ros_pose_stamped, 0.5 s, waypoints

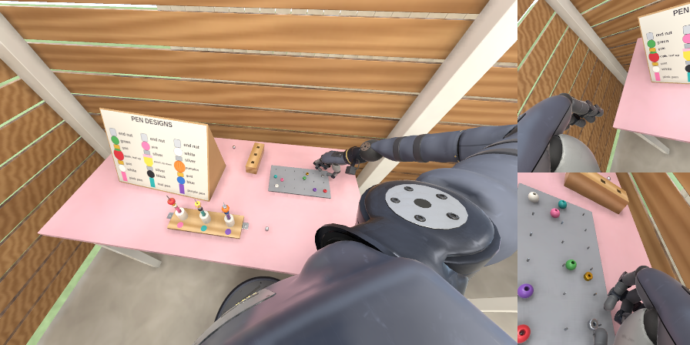R 339 -541 27, 0 0 -100, 97 26 0, 12, tips 18 28 106, 18 66 108, 6 43 74, -10 40 66, -21 39 59. L 444 354 442, 0 0 -100, -100 0 0, 96, tips 15 12 123, 21 -106 124, 4 -106 125, -13 -107 122, -28 -104 102. Base. Head -34 52. Camera 112 -42 627, 51 -35 -79, -56 -83 0
right_pose: {position: {x: 0.3391, y: -0.5413, z: 0.0267}, orientation: {x: -0.607, y: -0.794, z: -0.001, w: 0.001}}
right_gripper: {position: 0.0121}
right_thumb: {thumb_x: 0.0176, thumb_y: 0.0276, thumb_z: 0.1062}
right_index: {index_x: 0.0177, index_y: 0.0660, index_z: 0.1077}
right_middle: {middle_x: 0.0063, middle_y: 0.0434, middle_z: 0.0741}
right_ring: {ring_x: -0.0096, ring_y: 0.0401, ring_z: 0.0661}
right_little: {little_x: -0.0212, little_y: 0.0389, little_z: 0.0594}
left_pose: {position: {x: 0.4443, y: 0.3538, z: 0.4419}, orientation: {x: 0.707, y: -0.707, z: 0.000, w: 0.001}}
left_gripper: {position: 0.0960}
left_thumb: {thumb_x: 0.0151, thumb_y: 0.0120, thumb_z: 0.1231}
left_index: {index_x: 0.0211, index_y: -0.1057, index_z: 0.1242}
left_middle: {middle_x: 0.0040, middle_y: -0.1062, middle_z: 0.1253}
left_ring: {ring_x: -0.0125, ring_y: -0.1069, ring_z: 0.1215}
left_little: {little_x: -0.0281, little_y: -0.1044, little_z: 0.1022}
base: {forward: 0.0000, left: 0.0000, turn_left: 0.000}
head: {pan: -0.595, tilt: 0.904}

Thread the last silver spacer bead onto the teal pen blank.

right_pose: {position: {x: 0.3391, y: -0.5413, z: 0.0058}, orientation: {x: -0.607, y: -0.794, z: -0.001, w: 0.000}}
right_thumb: {thumb_x: 0.0175, thumb_y: 0.0277, thumb_z: 0.1062}
right_index: {index_x: 0.0178, index_y: 0.0665, index_z: 0.1080}
right_middle: {middle_x: 0.0063, middle_y: 0.0435, middle_z: 0.0737}
right_ring: {ring_x: -0.0097, ring_y: 0.0408, ring_z: 0.0653}
right_little: {little_x: -0.0214, little_y: 0.0392, little_z: 0.0590}
left_pose: {position: {x: 0.4447, y: 0.3537, z: 0.4419}, orientation: {x: 0.707, y: -0.707, z: 0.000, w: 0.001}}
base: {forward: 0.0000, left: -0.0001, turn_left: 0.000}
